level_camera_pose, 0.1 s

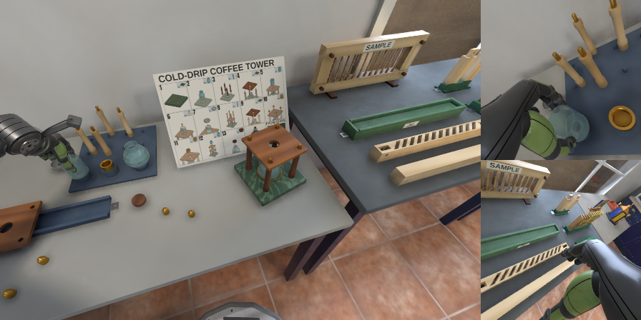R 532 211 410, 0 100 -1, 66 0 75, 96, tips 15 -12 123, 21 106 124, 4 106 125, -13 107 122, -28 104 102. L -503 495 426, 0 100 0, 57 0 -82, 47, tips 15 -16 124, 24 -77 125, 6 -78 125, -10 -40 65, -21 -39 59. Base. Camera 1302, 0 75 66, 100 0 0
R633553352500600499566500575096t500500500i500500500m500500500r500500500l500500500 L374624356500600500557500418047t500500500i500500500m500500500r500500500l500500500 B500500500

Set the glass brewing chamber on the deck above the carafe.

L374623356500600500557500418031t502471494i499513498m499513497r500501498l501500497
